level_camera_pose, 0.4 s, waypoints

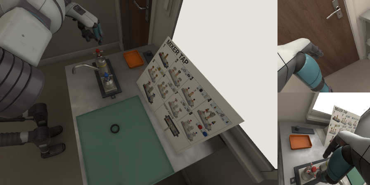R -214 421 560, 0 100 0, 94 0 -35, 28, tips 22 23 153, 22 89 155, 8 54 93. L -435 413 996, 0 100 0, -91 0 -41, 119, tips 22 14 152, 30 -130 154, 6 -130 154. Base. Camera 618, 2 85 52, 100 -2 0
R447605390500600500594500465028t500500500i500500500m500500500 L391603499500600500409500459119t500500500i500500500m500500500 B500500500

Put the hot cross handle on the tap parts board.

R447606392500600501592500462017t501511498i502489498m500500499
